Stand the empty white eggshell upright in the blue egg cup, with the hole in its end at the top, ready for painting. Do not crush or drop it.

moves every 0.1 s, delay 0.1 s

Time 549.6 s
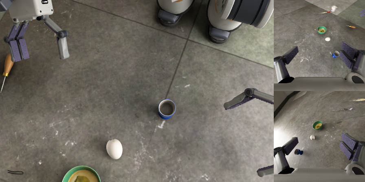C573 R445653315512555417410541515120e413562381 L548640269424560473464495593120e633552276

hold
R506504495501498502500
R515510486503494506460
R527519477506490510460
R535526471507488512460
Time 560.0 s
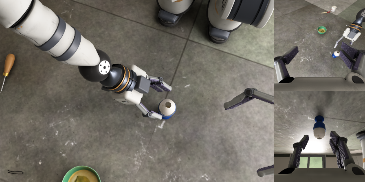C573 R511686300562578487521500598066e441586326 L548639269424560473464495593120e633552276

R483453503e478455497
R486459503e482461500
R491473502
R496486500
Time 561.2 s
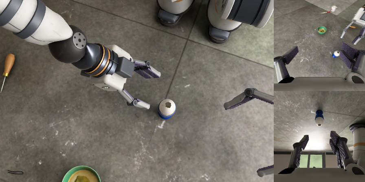C573 R503665301562577488520499598066e431566325 L548639269424560473464495593120e633552276

hold
hold
hold
hold
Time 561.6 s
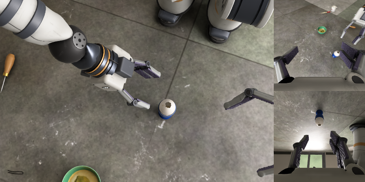C573 R503665301562577488520499598066e431566325 L548639269424560473464495593120e633552276

done
